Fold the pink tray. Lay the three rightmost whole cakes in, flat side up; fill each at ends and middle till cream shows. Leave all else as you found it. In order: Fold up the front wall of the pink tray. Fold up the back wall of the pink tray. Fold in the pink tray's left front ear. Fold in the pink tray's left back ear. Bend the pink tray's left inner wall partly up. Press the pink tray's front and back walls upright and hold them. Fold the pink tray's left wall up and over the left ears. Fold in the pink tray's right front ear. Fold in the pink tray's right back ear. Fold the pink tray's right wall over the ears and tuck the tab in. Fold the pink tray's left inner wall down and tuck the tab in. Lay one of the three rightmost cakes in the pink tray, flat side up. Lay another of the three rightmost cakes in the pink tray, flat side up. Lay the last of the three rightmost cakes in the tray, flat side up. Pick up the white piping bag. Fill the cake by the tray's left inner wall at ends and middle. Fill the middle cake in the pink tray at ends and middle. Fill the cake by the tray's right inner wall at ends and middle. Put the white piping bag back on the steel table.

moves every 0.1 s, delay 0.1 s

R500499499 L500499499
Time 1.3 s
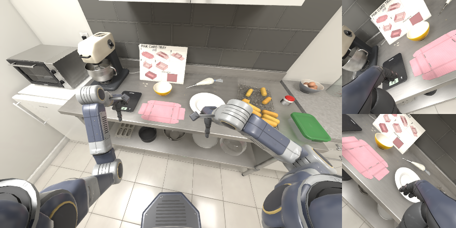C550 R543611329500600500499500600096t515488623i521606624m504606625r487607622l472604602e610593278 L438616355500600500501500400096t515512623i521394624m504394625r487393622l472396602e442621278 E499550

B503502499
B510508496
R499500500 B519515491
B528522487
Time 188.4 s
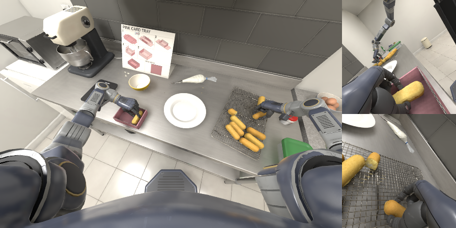C558 R636648342501600500457500590013t521526625i521567626m505540563r490538559l479538554e626579248 L451650342541590484416544530015t521476625i521432626m506460564r490462559l479462554e411600289 E500558

hold
hold
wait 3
R500495500 L500495499
R501491500 L500489499
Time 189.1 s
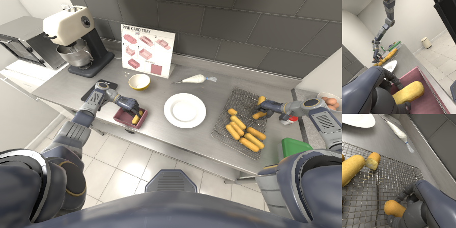C558 R636648342501600500457501590012t521526625i521567626m505540563r490538559l479538554e626579248 L451650342541590483416544530015t521476625i521432626m506460564r490462559l479462554e411600289 E500558

R503483501 L498477499e492494498
R505475502 L499467499499499500500e490493498
R507467503 L508464500490494498500e496496501
R510462504 L520466501480487495500e503502502
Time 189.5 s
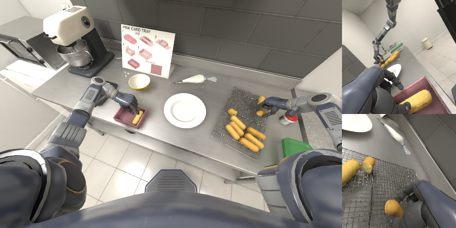C558 R638639343501600500457501590012t521526625i521567626m505540563r490538559l479538554e627575249 L451639343541589482415545528015t521476625i521432626m506460564r490462559l479462554e408599288 E500558

R512458506500501501500 L530475501474482493500e508509498
R508456506500501502500 L535484501470479493500
R487462503500504504500e504481500 L536488500468478493500
R465471500499507507500e503485489 L536488499468478492500
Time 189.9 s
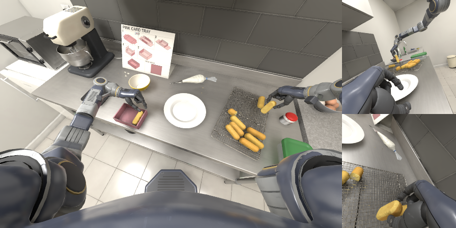C558 R641621346498600500458499591012t521526625i521567626m505540563r490538559l479538554e629567251 L466628343557573462418555483015t521476625i521432626m506460564r490462559l479462554e410602286 E500558

R449482496499509509500e502491484 L536488498469478492500
R442491494500510510500e501495483 L536488498469478493500
R440496494500510510500e500497484 L536489497468478493500
R440497494499509510500e500496490 L536489497468478493500
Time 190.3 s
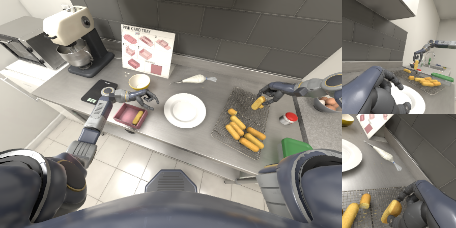C558 R622615345487599500470496595012t521526625i521567626m505540563r490538559l479538554e630562244 L481623343575548455435545439015t521476625i521432626m506460564r490462559l479462554e416613275 E500558

R440496494499509511500e501491493 L537489497469478493500
R440495494499510511500 L536489497470479493500
R440496494499510510500 L527490497476483494500e517512475
R440495494499510510500 L517493497484489496500e511504484
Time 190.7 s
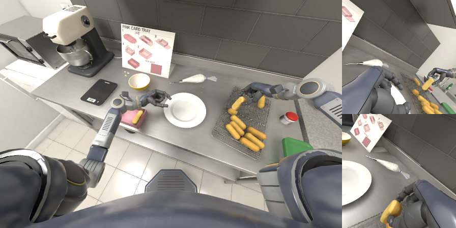C558 R591612343470595502486494599012t521526625i521567626m505540563r490538559l479538554e630557241 L500615342593518469467509406015t521476625i521432626m506460564r490462559l479462554e424623261 E500558

R441496494499510511500 L508497498492494497500
R441496494499509511500
R441496494499509510500e500513520 L499500500500500500500
R440497494499510510500e499537522 Le497500503
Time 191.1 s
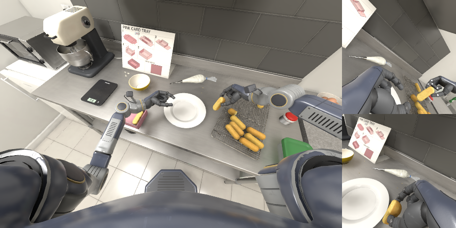C558 R568612341458591505499494600012t521526625i521567626m505540563r490538559l479538554e630549247 L503615342596512475474500403015t521476625i521432626m506460564r490462559l479462554e427625256 E500558

R440496494499511510500
R441495494500511510500 L499499498
R443496495500510510500
R445496495499509510500e474548539
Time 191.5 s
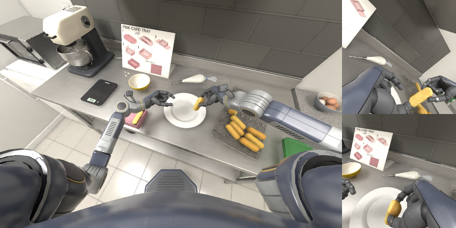C558 R538609338445582512517497599012t521526625i521567626m505540563r490538559l479538554e628569258 L503614342596512474474500403015t521476625i521432626m506460564r490462559l479462554e427624256 E500558

R458497496499507507500e477533532
R474498497500505504500e483520521
R488499497
R497499498500501501500
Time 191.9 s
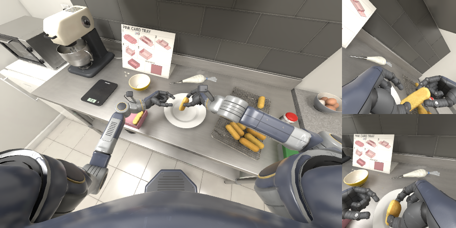C558 R522609337439577516526500597012t521526625i521567626m505540563r490538559l479538554e618585272 L503615342596512474474500403015t521476625i521432626m506460564r490462559l479462554e427624256 E500558

hold
hold
hold
hold
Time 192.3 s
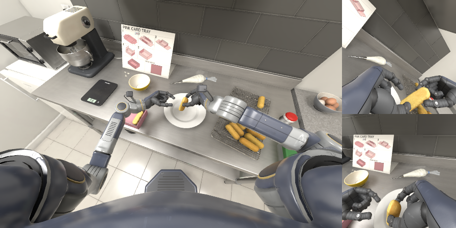C558 R522609337438577517527500596012t521526625i521567626m505540563r490538559l479538554e617586272 L503615342596512474474500403015t521476625i521432626m506460564r490462559l479462554e427625256 E500558

R500500499
R500501499
hold
hold
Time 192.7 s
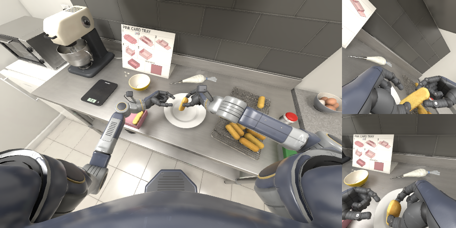C558 R522609337438577517527500596012t521526625i521567626m505540563r490538559l479538554e617586272 L503615342596512474474500403015t521476625i521432626m506460564r490462559l479462554e427625256 E500558

hold
Lt501508500i500492500
hold
hold
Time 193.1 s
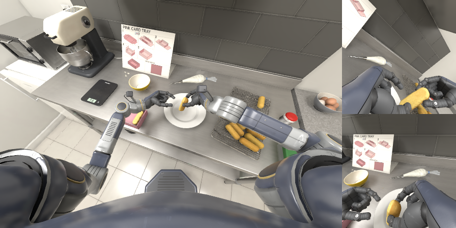C558 R522609337438577517527500596012t521526625i521567626m505540563r490538559l479538554e617586272 L503615342596512474474500403021t521480625i521428626m506460564r490462559l479462554e427625256 E500558

hold
hold
hold
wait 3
L509499495501498504500
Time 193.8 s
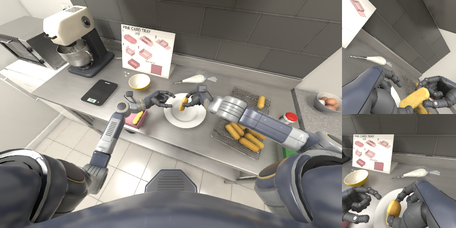C558 R522609337438577517527500596012t521526625i521567626m505540563r490538559l479538554e617586272 L503615342596512474474500403027t522484625i521424626m506460564r490462559l479462554e427625256 E500558

L518499491503496507500
L521500491503496505500
L520502493501498502500
L517503494
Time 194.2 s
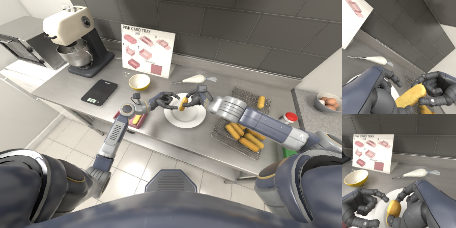C558 R522609337438577517527500596012t521526625i521567626m505540563r490538559l479538554e617586272 L511615340596519479478501402027t522484625i521424626m506460564r490462559l479462554e430626253 E500558

L513502496
L506500498
L501500498
hold
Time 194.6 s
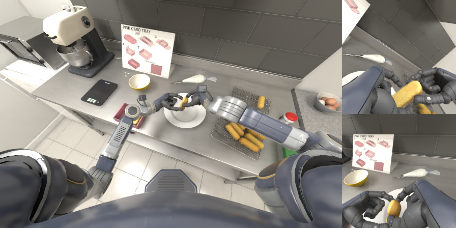C558 R522609337438577517527500596012t521526625i521567626m505540563r490538559l479538554e617586272 L516616338596519479478501402027t522484625i521424626m506460564r490462559l479462554e431626253 E500558

hold
hold
Lt500492500i500506500
Lt500489500i500510500
hold
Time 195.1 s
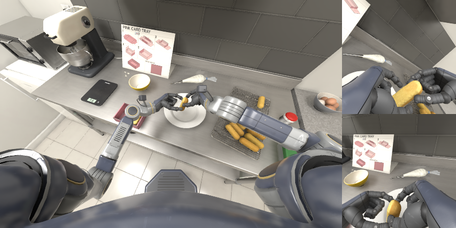C558 R522609337438577517527500596012t521526625i521567626m505540563r490538559l479538554e617586272 L515616338596519479478501402022t522480625i521427626m506460564r490462559l479462554e432626253 E500558

hold
Lt499498500
hold
hold
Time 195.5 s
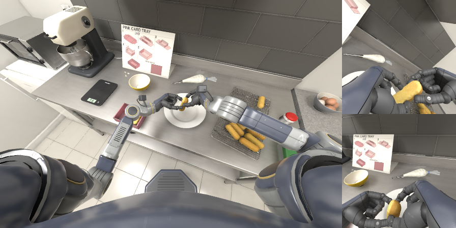C558 R522609337438577517527500596012t521526625i521567626m505540563r490538559l479538554e617586272 L515616338596519479478501402013t521474625i521433626m506460564r490462559l479462554e432626253 E500558

Lt500499500
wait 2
Rt500491500i500508500
hold
Ri500508500
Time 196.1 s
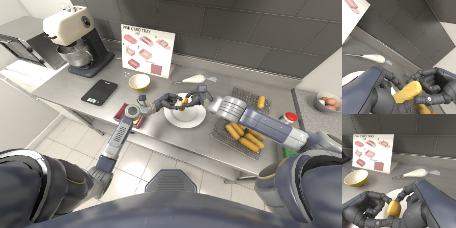C558 R522609337438577517527500596018t521522625i521570626m505540563r490538559l479538554e617586272 L515616338596520479478501402012t521474625i521433626m506460564r490462559l479462554e432626253 E500558

hold
hold
hold
hold
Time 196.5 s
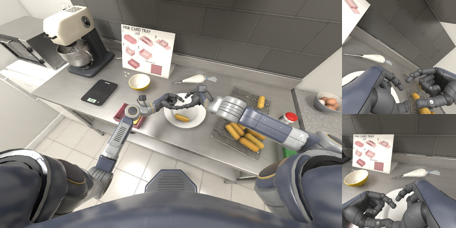C558 R522609337438577517527500596026t521517625i521576626m505540563r490538559l479538554e617586272 L515616338596519479478501402012t521473625i521434626m506460564r490462559l479462554e432626253 E500558

hold
hold
hold
hold
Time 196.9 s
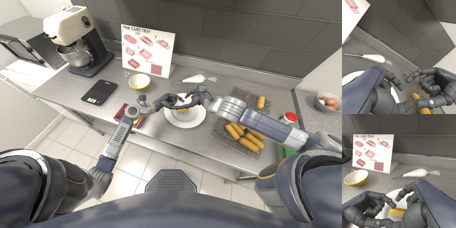C558 R522609337438577517527500596026t521517625i521576626m505540563r490538559l479538554e617586272 L515616338596519479478501402012t521473625i521434626m506460564r490462559l479462554e432626253 E500558

hold
R503494498 L498499499
R509488496 L495499500
R520482496501498498500 L483496503
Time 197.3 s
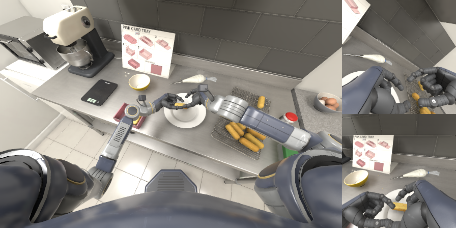C558 R523608337438577517526500596026t521517625i521576626m505540563r490538559l479538554e618585272 L515616338596519479478501402012t521473625i521434626m506460564r490462559l479462554e432626253 E500558

R531479497502496496500e522467475 L470494505502502502500
R544489503505491490500e524457464 L460496506508511507500
R554502511507485484500 L456500507514520513500
R558509515507483481500 L457501508519525516500
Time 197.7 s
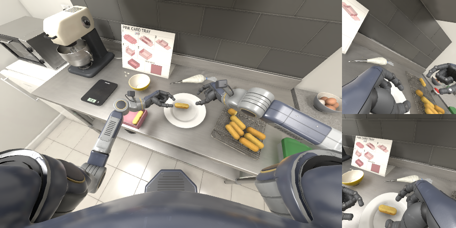C558 R536602337444581516519495598026t521517625i521576626m505540563r490538559l479538554e626572261 L503615341593526474472505404012t521473625i521434626m506460564r490462559l479462554e425624257 E500558

R558509514508484481500 L460501507520526516500e466465546
R554508512508485483500e502452483 L465501505518524515500
R549507510507486485500 L470502503517522514500
R548506510507486485500 L471502502517522514500
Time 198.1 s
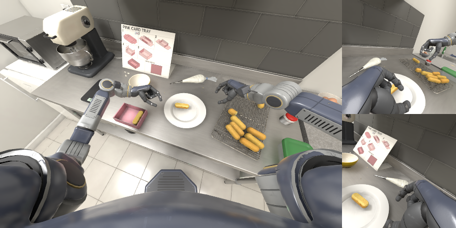C558 R566607344466593514489481598026t521517625i521576626m505540563r490538559l479538554e630550248 L483617343566559453432519429012t521473625i521434626m506460564r490462559l479462554e410610275 E500558

R549507510507486484500 L469502502517523515500
R551509510507485483500 L468503503518524516500
R555510511508484482500 L466504503519525517500
R558510512508483481500 L464505502520526517500e491469518
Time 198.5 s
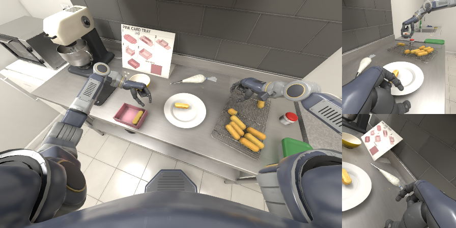C558 R589610349486597519464477590026t521517625i521576626m505540563r490538559l479538554e630556243 L468620345532583455409515463012t521473625i521434626m506460564r490462559l479462554e406597287 E500558

R559510512508482480500 L463505501520527518500
R559510512509482480500e496522512 L462506500520527518500
R559511512509483480500e497515516 L462506500521528518500
R560511513509483479500e497511520 L462508499521527517500
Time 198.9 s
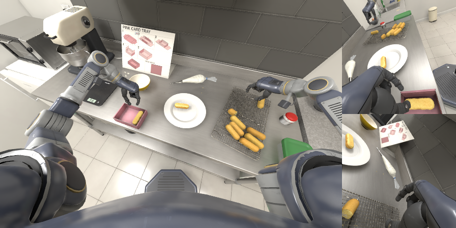C558 R616616356507595531436481574026t521517625i521576626m505540563r490538559l479538554e629570244 L450623347493597479400494505012t521473625i521434626m506460564r490462559l479462554e402586292 E500558

R560511512508483479500 L464517499519525516500
R558513511508484481500 L469525499516522514500
R549526510507487484500 L482528499509513508500
R536537507505490487500e491512527 L494525499503504503500
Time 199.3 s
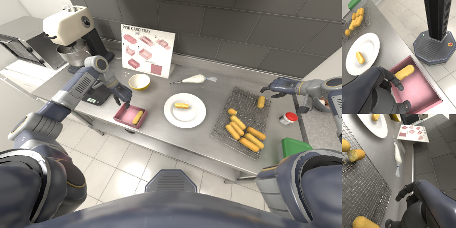C558 R643621362523586546416494554026t521517625i521576626m505540563r490538559l479538554e627575254 L435631348469594511412467533012t521473625i521434626m506460564r490462559l479462554e396583288 E500558

R519536503 L499515499
R506526500501499497500
R500513498
hold
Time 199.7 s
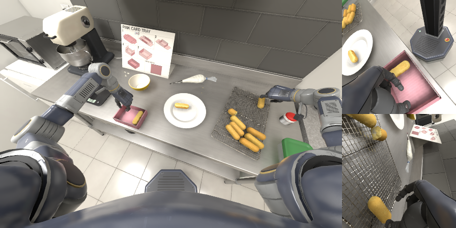C558 R650635364527582550412500548026t521517625i521576626m505540563r490538559l479538554e623580262 L434637348468594513413466534012t521473625i521434626m506460564r490462559l479462554e396586286 E500558

hold
hold
hold
hold
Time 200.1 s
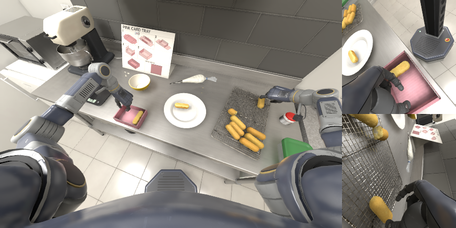C558 R650635364528582550412500548026t521517625i521576626m505540563r490538559l479538554e623581262 L434637348468594513412466534012t521473625i521434626m506460564r490462559l479462554e396586286 E500558

hold
R499498499
L499500499
hold
hold
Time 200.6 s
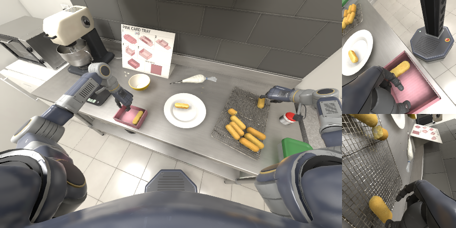C558 R650635364528582550412500548026t521517625i521576626m505540563r490538559l479538554e623581262 L434637348468594513412466534012t521473625i521434626m506460564r490462559l479462554e396586286 E500558

Lt498502500i500498500
Lt500509500i500492500
hold
Li500494500
hold
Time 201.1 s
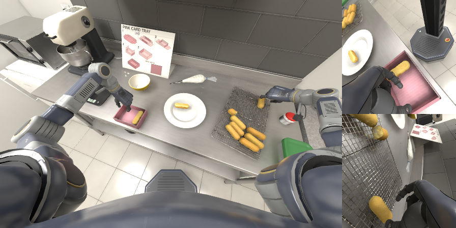C558 R650635364528582550412500548026t521517625i521576626m505540563r490538559l479538554e623581262 L434637348468594513412466534023t521481625i521427626m506460564r490462559l479462554e396586286 E500558

hold
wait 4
L499490499
L502480500500498500500e498489505
L516474504500490500500e502488511
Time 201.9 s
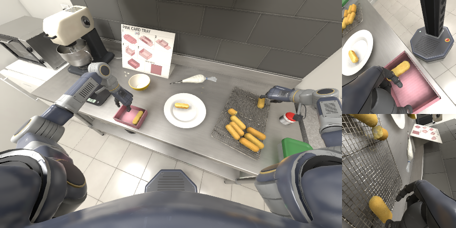C558 R650635364528582550412500548026t521517625i521576626m505540563r490538559l479538554e623581262 L434635348468594513412466534025t521482625i521425626m506460564r490462559l479462554e396586286 E500558

L532475508500481500500e510492517
R500499499 L548484513501472500500e518497522
L557495516501466500500e525501525
L561500517501463500500e529501526
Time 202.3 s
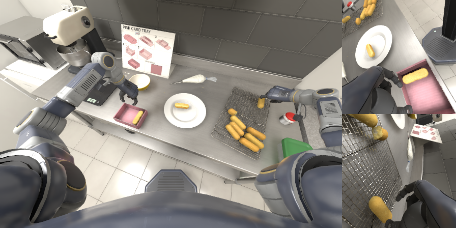C558 R650635364528582550412500548026t521517625i521576626m505540563r490538559l479538554e623581263 L448626352466594504407466509025t521482625i521425626m506460564r490462559l479462554e400582293 E500558

L561500517501462500500
L560500517501462500500
L560500517501463500500
L560501517501463500500e545492525
